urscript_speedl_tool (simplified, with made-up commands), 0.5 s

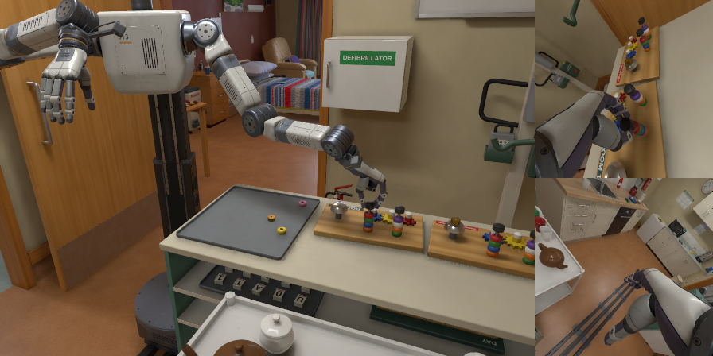R -429 191 868, 0 100 0, -4 0 -100, 96, tips 15 -12 123, 21 106 124, 4 106 125, -13 107 122, -28 104 102. L 295 523 1035, 0 100 0, -99 0 -13, 20, tips 15 -30 124, 23 -65 125, 6 -64 125, -10 -40 59, -21 -40 53. Base. Camera 640, -1 39 92, 100 2 0

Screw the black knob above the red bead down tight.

right: speedl(in_tool([0.000, 0.000, 0.000, 0.00, 0.00, 0.00]), a=5)
right: rq_move(0)
right: set_thumb([0.000, 0.000, 0.000])
right: set_index([0.000, 0.000, 0.000])
right: set_middle([0.000, 0.000, 0.000])
right: set_ring([0.000, 0.000, 0.000])
right: set_little([0.000, 0.000, 0.000])
left: speedl(in_tool([-0.001, 0.001, 0.001, -0.01, 0.00, 1.82]), a=5)
left: rq_move(241)
left: set_thumb([0.000, 0.000, 0.000])
left: set_index([0.000, 0.000, 0.000])
left: set_middle([0.000, 0.000, 0.000])
left: set_ring([-0.002, -0.001, -0.001])
left: set_little([0.000, 0.000, 0.000])
set_base([0.000, 0.000, 0.000])
